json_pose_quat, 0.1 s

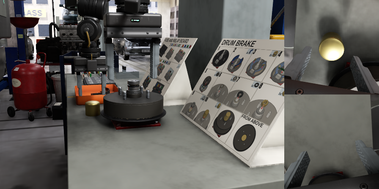R 430 -283 197, 0 0 -100, -100 1 0, 80. L 383 114 82, 0 0 -100, 100 -2 0, 68. Camera 290 -846 274, 27 94 -21, 96 -27 0
{"right": {"position": [0.430, -0.283, 0.197], "rotation": [0.001, 0.704, -0.710, -0.001], "gripper": 0.080}, "left": {"position": [0.383, 0.114, 0.082], "rotation": [0.001, 0.713, 0.701, 0.000], "gripper": 0.068}}

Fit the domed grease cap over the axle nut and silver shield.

{"right": {"position": [0.429, -0.284, 0.196]}, "left": {"position": [0.383, 0.114, 0.075]}}
